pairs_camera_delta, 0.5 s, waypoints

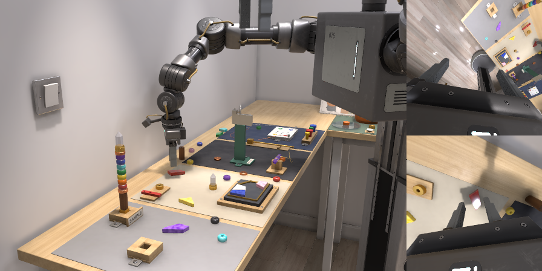R -104 85 1385, 1 95 30, -15 -29 94, 43. L 94 -209 756, 1 96 30, -18 -29 94, 110. Base. Camera 542, -1 -96 -29

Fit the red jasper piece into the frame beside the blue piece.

R: position x=+0 y=+34 z=+11 rotation rx=+0.0 ry=+0.1 rz=+0.0 | L: position x=+0 y=+0 z=+0 rotation rx=-0.1 ry=+0.0 rz=+0.0
